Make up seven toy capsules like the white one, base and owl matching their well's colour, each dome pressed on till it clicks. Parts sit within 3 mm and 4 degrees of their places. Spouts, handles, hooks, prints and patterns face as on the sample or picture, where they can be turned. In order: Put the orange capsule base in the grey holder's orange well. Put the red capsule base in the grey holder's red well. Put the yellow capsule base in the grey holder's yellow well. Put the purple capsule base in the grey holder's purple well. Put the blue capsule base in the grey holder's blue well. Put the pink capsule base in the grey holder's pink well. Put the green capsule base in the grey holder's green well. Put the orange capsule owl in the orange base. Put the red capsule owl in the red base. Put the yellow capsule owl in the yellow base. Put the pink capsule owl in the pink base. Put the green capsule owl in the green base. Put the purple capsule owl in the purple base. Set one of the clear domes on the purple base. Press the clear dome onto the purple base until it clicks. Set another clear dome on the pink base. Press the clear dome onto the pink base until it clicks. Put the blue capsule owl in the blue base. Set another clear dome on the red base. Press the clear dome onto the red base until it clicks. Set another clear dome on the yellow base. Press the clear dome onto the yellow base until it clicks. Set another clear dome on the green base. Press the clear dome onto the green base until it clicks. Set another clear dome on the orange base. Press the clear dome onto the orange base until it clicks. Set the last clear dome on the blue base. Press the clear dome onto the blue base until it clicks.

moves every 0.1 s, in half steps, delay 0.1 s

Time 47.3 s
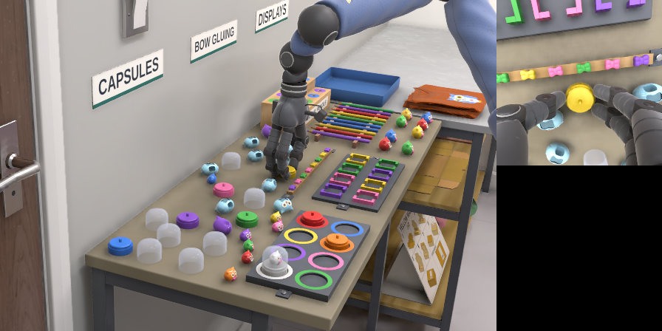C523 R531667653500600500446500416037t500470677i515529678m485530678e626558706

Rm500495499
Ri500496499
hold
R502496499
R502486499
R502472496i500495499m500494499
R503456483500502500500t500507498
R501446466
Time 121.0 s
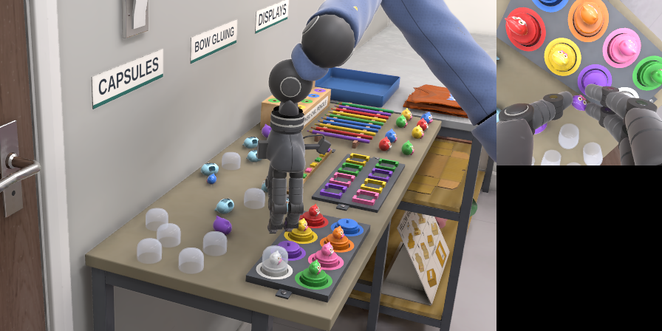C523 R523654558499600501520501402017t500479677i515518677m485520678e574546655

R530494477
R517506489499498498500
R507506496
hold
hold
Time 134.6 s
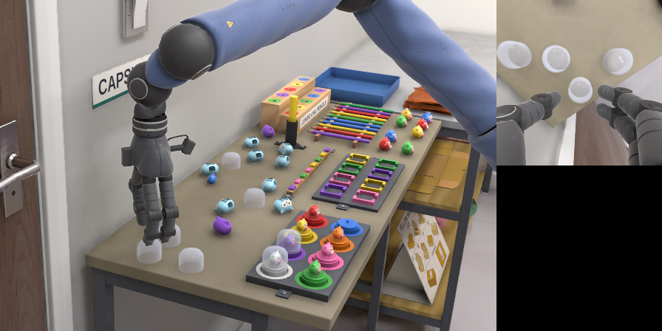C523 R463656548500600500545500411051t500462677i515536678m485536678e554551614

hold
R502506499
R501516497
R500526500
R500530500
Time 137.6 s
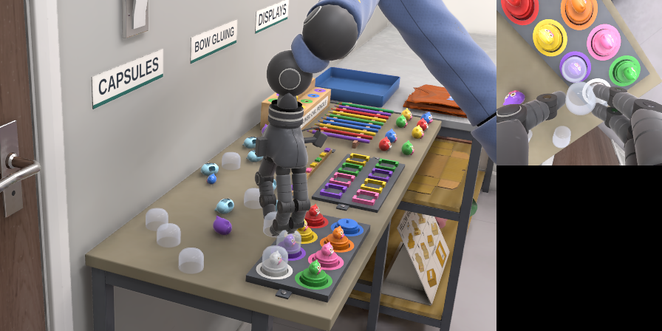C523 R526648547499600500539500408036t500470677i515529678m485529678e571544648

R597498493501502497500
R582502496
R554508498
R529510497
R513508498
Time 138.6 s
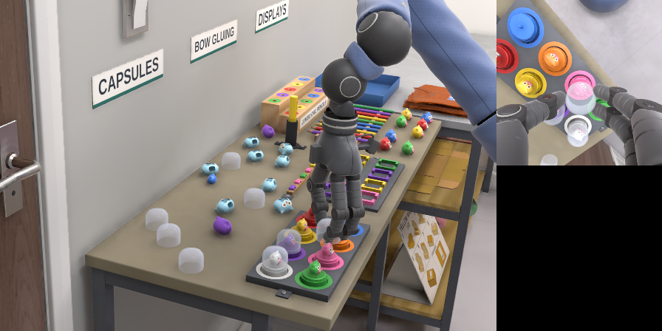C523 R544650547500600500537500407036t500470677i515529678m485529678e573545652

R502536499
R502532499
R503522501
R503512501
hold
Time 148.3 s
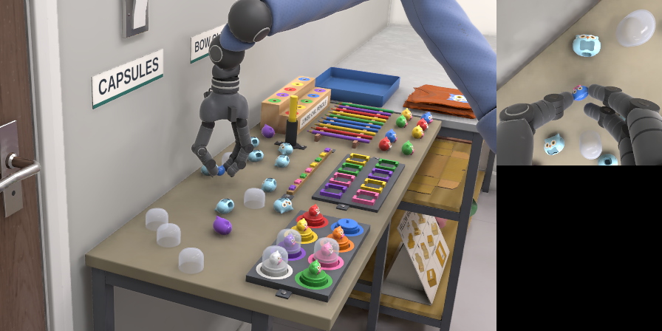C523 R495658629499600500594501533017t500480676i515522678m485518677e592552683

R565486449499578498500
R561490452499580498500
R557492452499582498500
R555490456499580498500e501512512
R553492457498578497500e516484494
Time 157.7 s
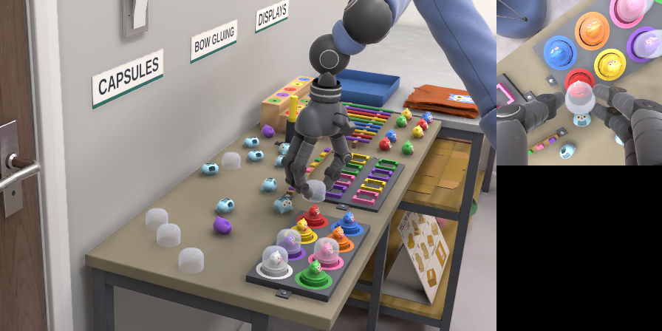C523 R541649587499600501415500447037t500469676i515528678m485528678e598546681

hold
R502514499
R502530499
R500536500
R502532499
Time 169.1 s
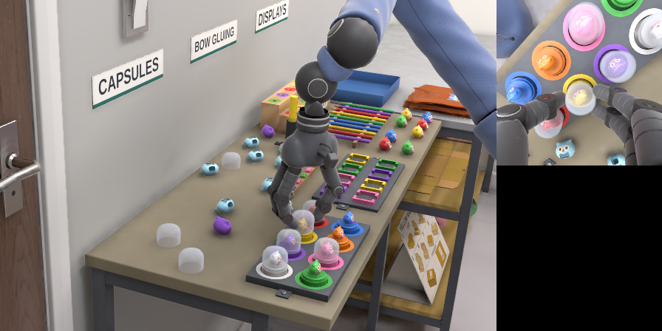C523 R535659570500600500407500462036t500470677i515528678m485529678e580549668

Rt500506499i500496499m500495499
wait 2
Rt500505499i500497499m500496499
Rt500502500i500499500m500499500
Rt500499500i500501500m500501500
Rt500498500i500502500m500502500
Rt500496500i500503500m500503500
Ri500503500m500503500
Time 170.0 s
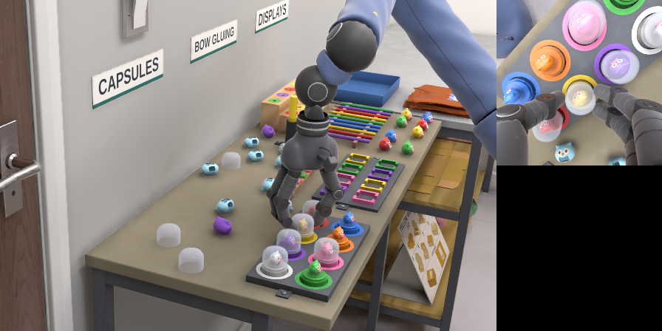C523 R535660570500600500407500462040t500468677i515530678m485531678e580549668

Ri500503500
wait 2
R503486501
R503476501t500506500i500495500m500495500
R502472499t500513500i500487500m500487500
R502474499t500513500
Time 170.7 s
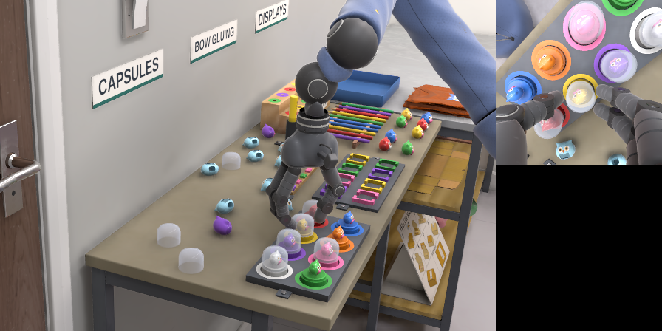C523 R535657570500600500407500463041t500468677i515532678m485532679e582548668

R501480502t500512499i500487499m500487499
R501486502t500505499i500497499m500496499
R502490499t500504500i500497500m500496500
R502492499t500503499i500499499m500498499
Rt500505498i500496499m500496499
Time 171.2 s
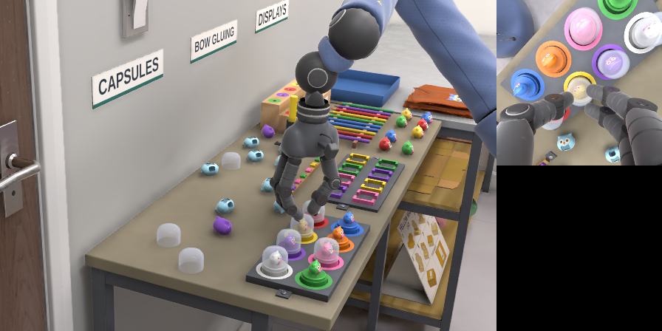C523 R534653570500600500407500462016t500481677i515519678m485519678e583546668

R503498501t500501500i500499500m500499500
Rt500503500i500498500m500498500
R503500501t500498501i500501501m500501501
R503502501i500499500
R503502501
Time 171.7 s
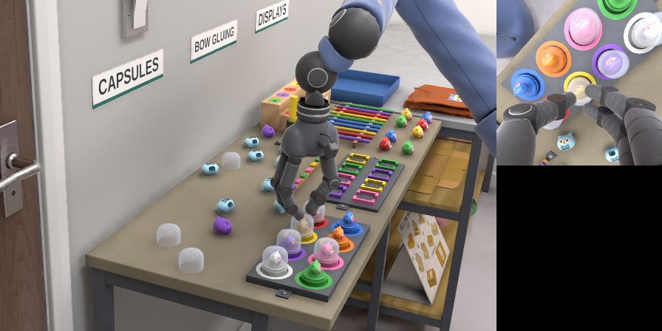C523 R534653570500600500407500462011t500484676i515517678m485517678e583547668

R502504499i500499500
R502506499
R503510501
R504516499i500500501m500501501
R506520501
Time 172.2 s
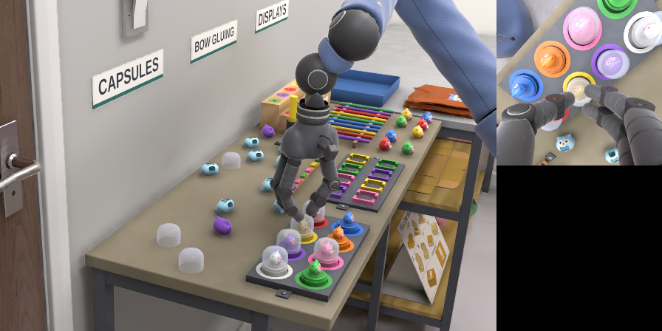C523 R534654570499600500407499463011t500482676i515516677m485516677e582547668

R506522501
R506526501i500501502
R506528501m500502502
Rm500503503
Rt500502499i500502501m500502501
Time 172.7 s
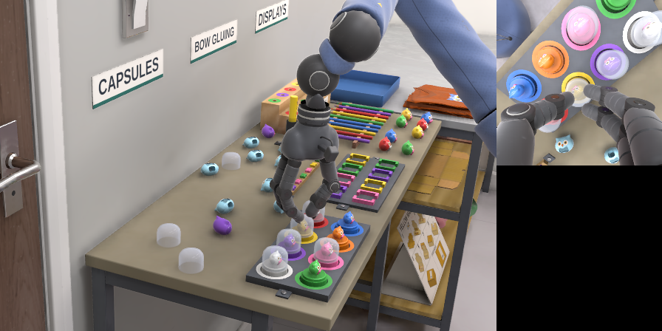C523 R534655570498600500407498463011t500481676i515515676m485515676e582548668

Rt500505498i500499500m500500501
hold
R506524501m500499501
R506516501
R506508501i500499501
R506498501t500502499i500501501m500502501
R506488501t500497500i500505502m500505502
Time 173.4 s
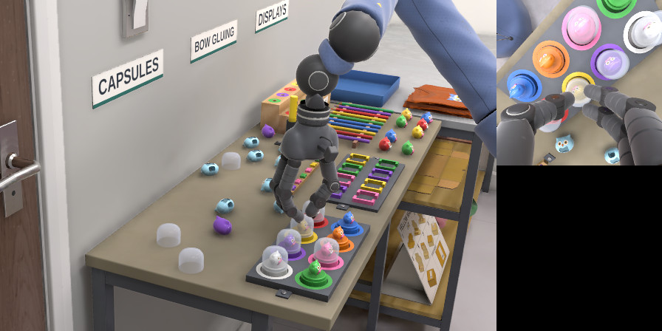C523 R534655570499600500407499463011t500482676i515516676m485516676e582548668

R500482500t500485501i500515502m500515502
R492478498t500479501i500520501m500519501
R469484497m500516500
R445494496t500491500
R420500496
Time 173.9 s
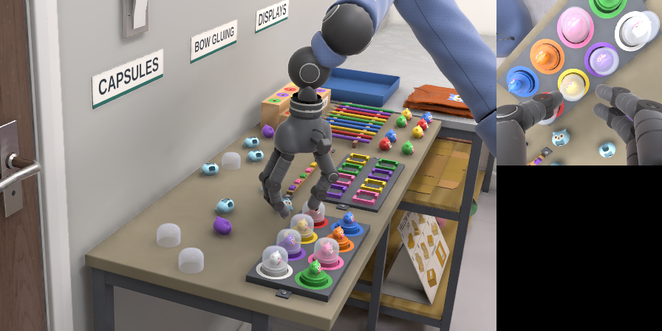C523 R527651569500600500407500462050t500463677i515535678m485535678e581545664

R405500494i500501500
R399500493
R397500494e463498445
R397500494e462500444
R399500493e460504440
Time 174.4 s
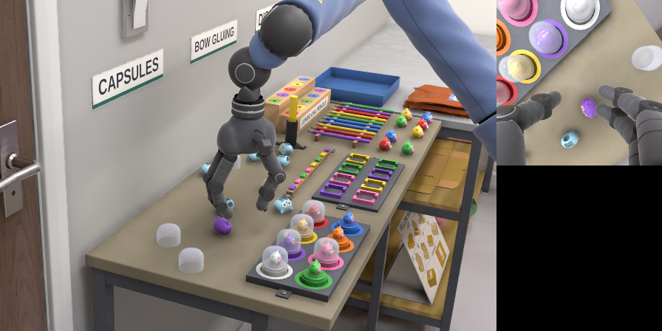C523 R502652567501600500407501463052t500462677i515536678m485536678e574544652

R397502494e458508437
R399502493
R412502494
R427504496
R453508498
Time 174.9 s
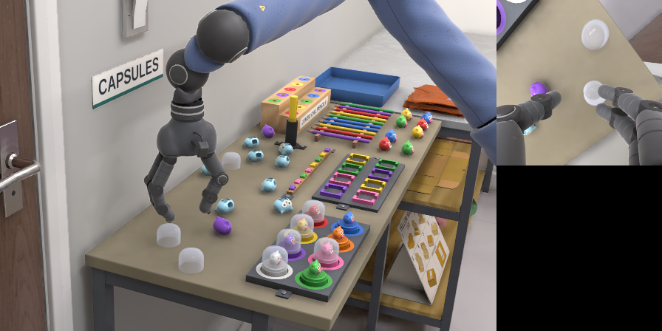C523 R474654564501600500407501463052t500462677i515536678m485536678e563546631

R477510498
R494506499
hold
hold
R502496499
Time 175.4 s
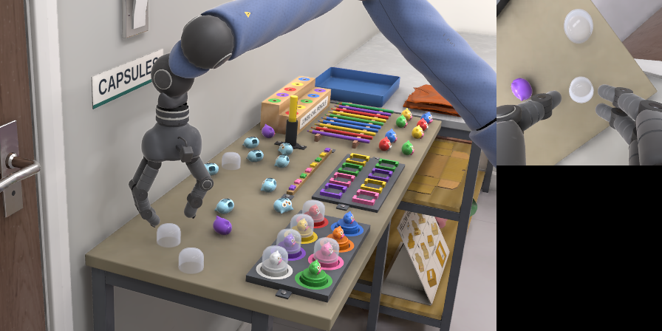C523 R471656564500600500407500463052t500462677i515536678m485536678e561547630

R502498499
R502506499
R501516502
R501526502
R502530499
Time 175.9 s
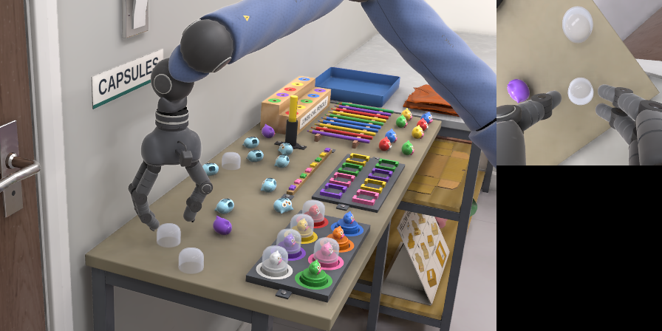C523 R471659564500600500407500463052t500462677i515536678m485536678e560548630

R503526498
R503520501t500504500i500496500m500496500
R503512501t500511500i500489500m500489500
R503506501t500503500i500498500m500498500
Rt500502500i500498500m500498500
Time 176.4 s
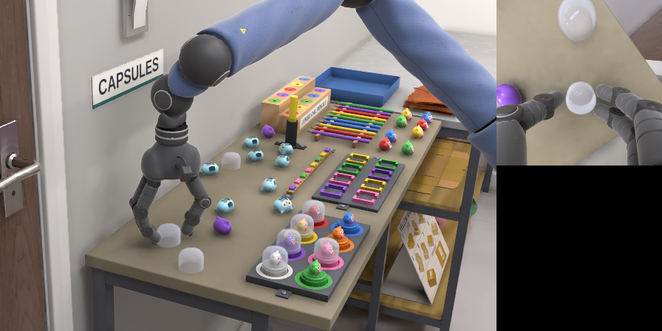C523 R471665564500600500407500463039t500469677i515530678m485530678e557552632

Rt500501500i500499500m500499500
Rt500506499i500496499m500496499
Rt500508498i500493499m500494499
R504496499t500509498i500493499m500493499
R511492495
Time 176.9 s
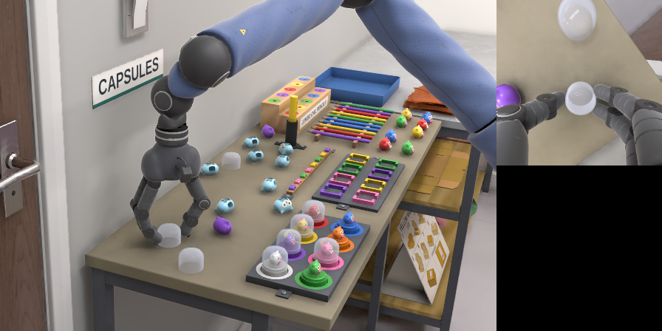C523 R471665564500600500407500463037t500470676i515529678m485530678e557552632

R524486489500498500500
R545476477500496500500i500494498
R563468465500494500500e511496517
R579462457500492500500e508500523
R589458453500490500500
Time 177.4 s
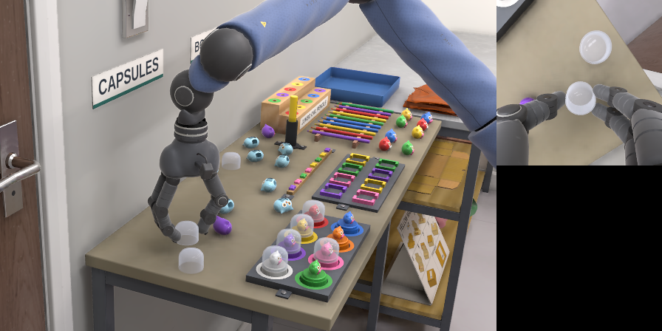C523 R484659557499600500409499459036t500470677i515529678m485529678e561550636

R592456450499490498500
R594456449499488498500
R595456448501488497500
R595458448501488497500
R592462448499488498500
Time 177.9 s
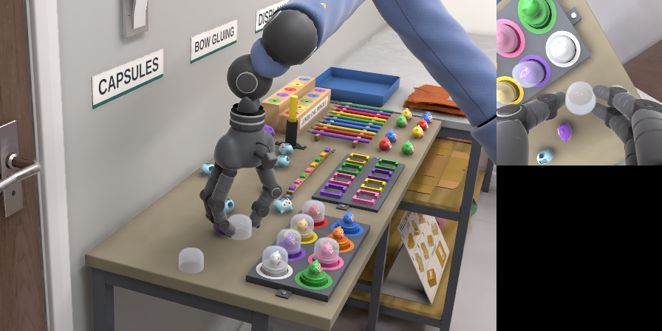C523 R509649544499600500414499449036t500470677i515529678m485529678e569542637

R595466448499488498500
R597476447501490497500
R595486448501490497500
R579506457499492498500e489508495
R560524467498494497500e462534504
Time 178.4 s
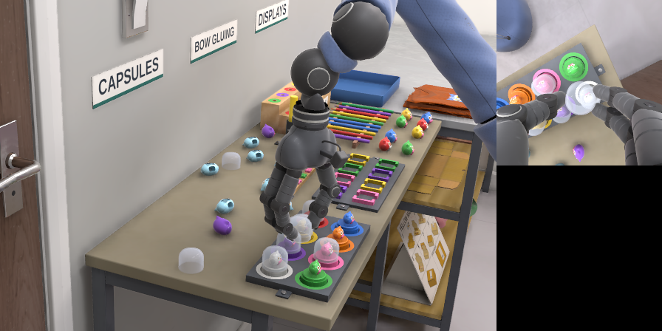C523 R533644532499600501419499441036t500470677i515529678m485529678e572538635

R534532482e457540505
R514528493
R507514496
hold
hold
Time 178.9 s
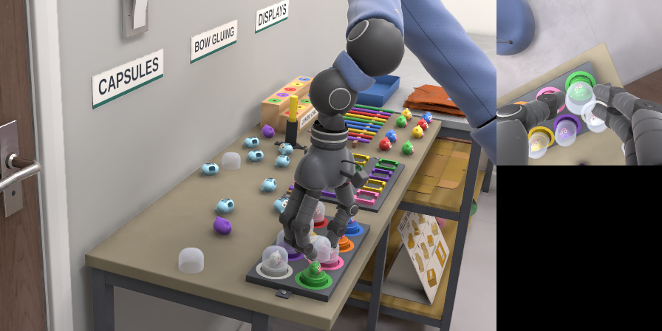C523 R538650529500600500420500440036t500470677i515529678m485529678e567543635

hold
R501512502
R500528500
R500536500
R502532499
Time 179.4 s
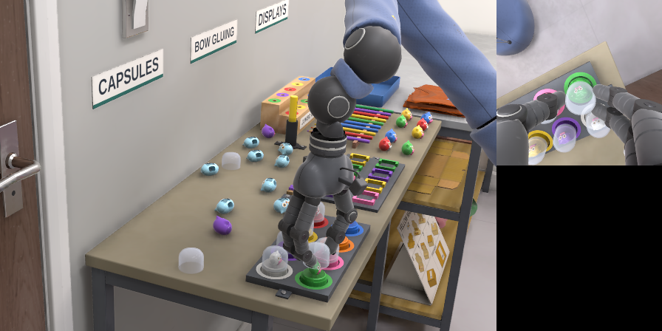C523 R537656529501600500420500440036t500470677i515529678m485529678e564545634

R503522501
R503512501
hold
hold
hold
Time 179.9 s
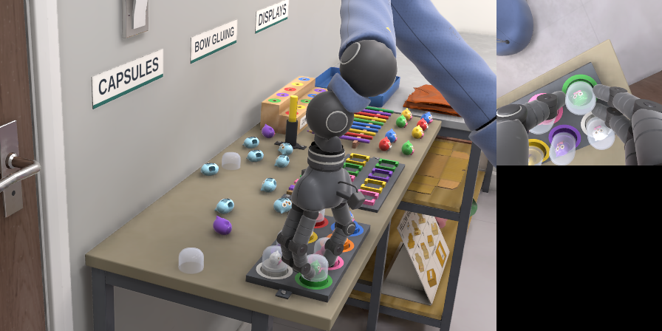C523 R537660529500600500420500440037t500470677i515529678m485530678e563547634

Rt500504499i500497499m500497499
Rt500501500i500499500m500499500
Rt500498500i500502500m500502500
Rt500497500i500503500m500503500
Rt500497500i500504500m500504500
hold
Rt500498500i500501500m500501500
hold
R503492501
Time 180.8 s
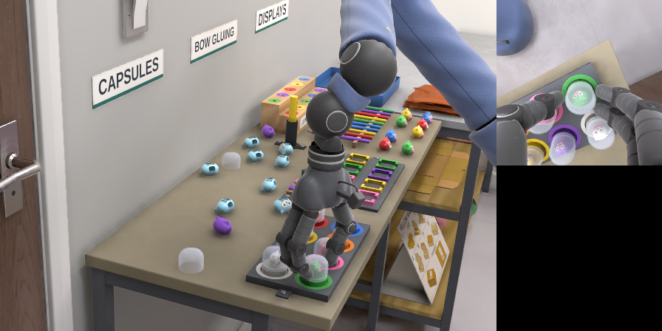C523 R537660529500600500420500440045t500466677i515533678m485534678e563547634

R503482501
R503474501t500509500i500492500m500491500
R503470501t500513500i500488500m500488500
R502476499t500513500i500488500m500487500
R502482499t500504500i500497500m500497500
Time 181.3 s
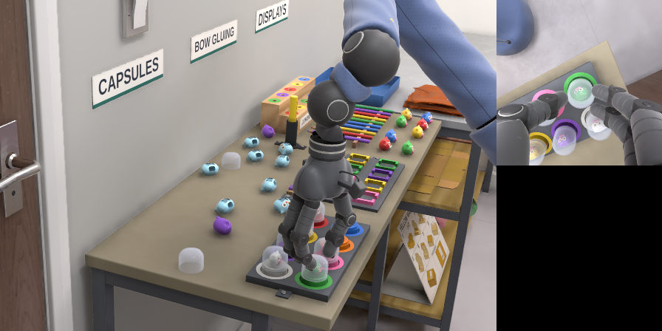C523 R537654529500600500420500440025t500476677i515523678m485524678e565545635

R502488499t500504498i500497499m500496499
Rt500504500i500497500m500496500
Rt500503499i500498499m500497499
Rt500504499i500497499m500497499
Rt500501500i500498500m500497500
R503498501t500501500i500499500m500499500
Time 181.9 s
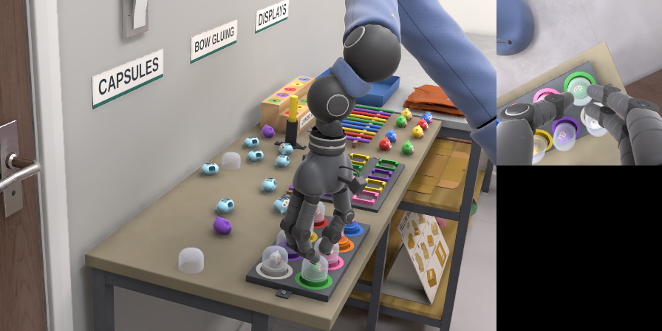C523 R537653529500600500420500440014t500482676i515519677m485518677e566544635

R503500501t500503499i500498500m500497499
R503502501t500500501i500498501m500499501
R503504501t500501500i500500501m500499500
R502504499t500503499i500498499m500498499
R504508499t500499500i500499500m500501500
R503512501m500501501
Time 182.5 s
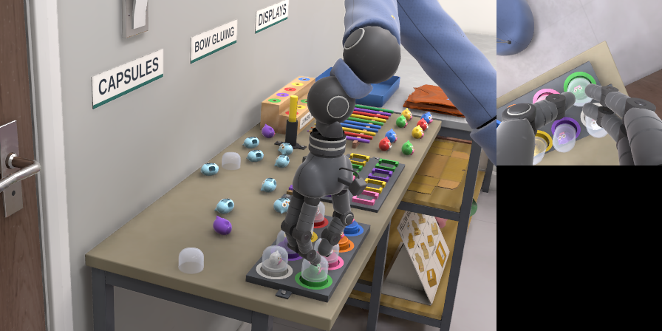C523 R537654529500600500420500440009t500484675i515517677m485515677e565545635

R503516501t500498501i500502501m500503502
R503520501t500502500i500500501m500500501
R504524502502498499500t500506498i500498500m500499500
R504526502t500505498
R504526502t500504499i500499501m500500501
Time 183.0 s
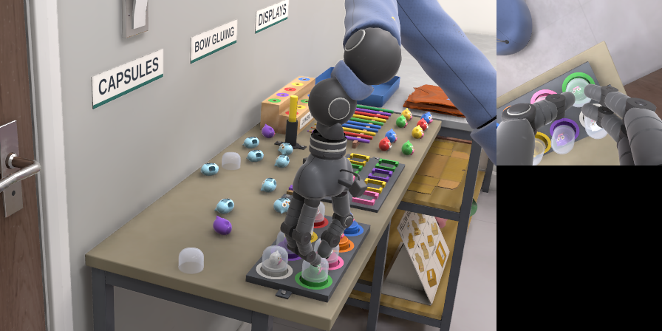C523 R537655529499600499420499440010t500483676i515516676m485515676e565545635

Ri500499501
hold
hold
R504516502
R506508501
R507498503t500501499i500502501m500502502
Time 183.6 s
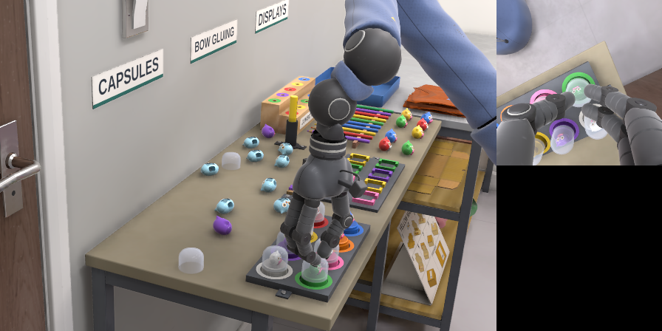C523 R537655529499600499420499439010t500482676i515516676m485515676e565545635

R504488502t500497500i500504502m500505502
R499482503t500485500i500514501m500515501
R491478504t500479501i500519501m500520501
R466484511
R440492514
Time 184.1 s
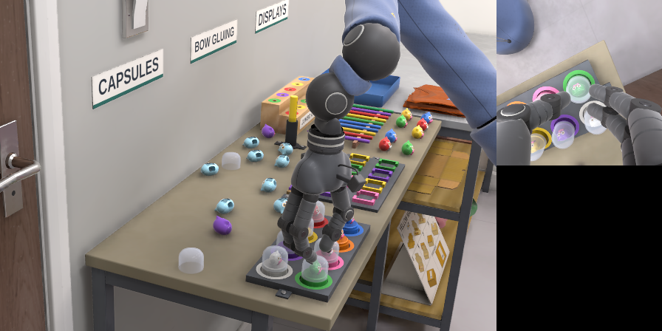C523 R536652530500600500420500439032t500472676i515527678m485527678e566544635

R417500520
R403502524
R398502527
R397502526
R397500526
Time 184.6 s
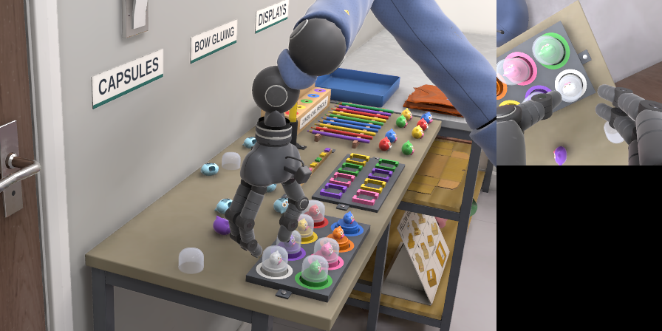C523 R510652535501600500420501439051t500462677i515536678m485536678e563546631

R399502525
R409502522501500504500
R423506518
R451510513
R476512507
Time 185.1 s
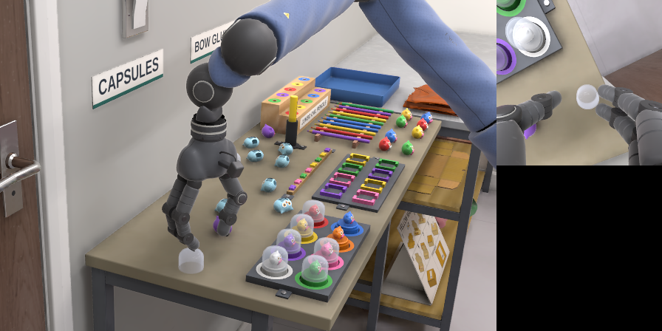C523 R485654540501600500420500439051t500462677i515536678m485536678e558548623

R492506503
hold
hold
hold
R502506499
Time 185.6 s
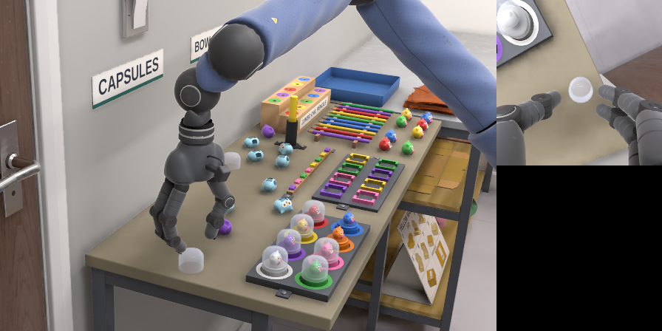C523 R483656541500600500420500439051t500462677i515536678m485536678e558549623

R502516499
R503526501
R503530501
R502526499
R502520499t500505500i500496500m500496500
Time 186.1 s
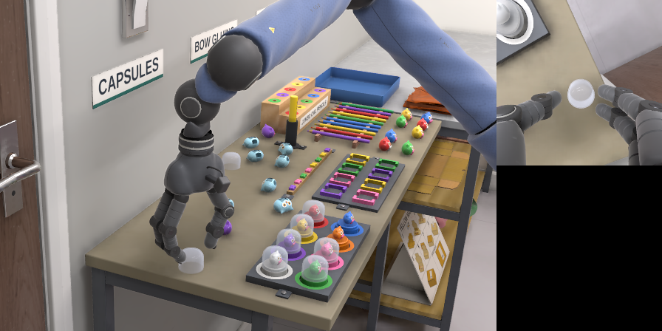C523 R483662541500600500420500439051t500462677i515536678m485536678e555552624

R503512501t500508500i500493500m500493500
R503506501t500504499i500497499m500497499
Rt500503500i500497500m500497500
Rt500505500i500495500m500495500
Rt500504500i500496500m500496500
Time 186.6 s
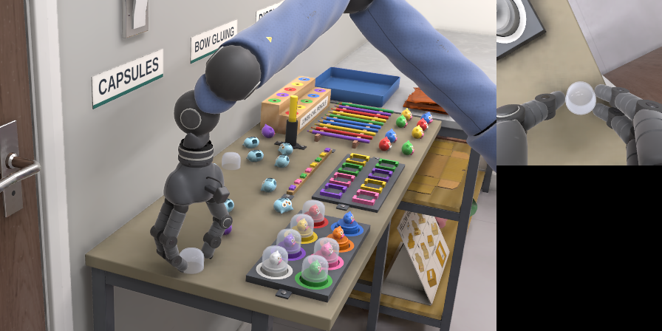C523 R483665541500600500420500439040t500469677i515531678m485531678e554553624

Rt500499500i500495500m500501500
R503498501t500503499i500499499m500498499
Rt500506498i500497499m500496499
Rt500509498i500497499m500495499
Rt500506498m500496499
hold
Rt500505499i500496499
